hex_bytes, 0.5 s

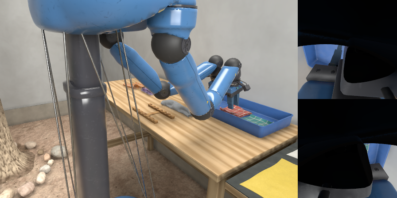R 456 399 1089, 21 97 15, 79 -26 56, 34. L 403 399 1170, 22 97 12, -79 25 -55, 34. Base. Camera 478, 0 32 95, 100 -1 0

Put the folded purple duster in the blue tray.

8078367077697FB7FAA388087C57058A67F7809A35800800800
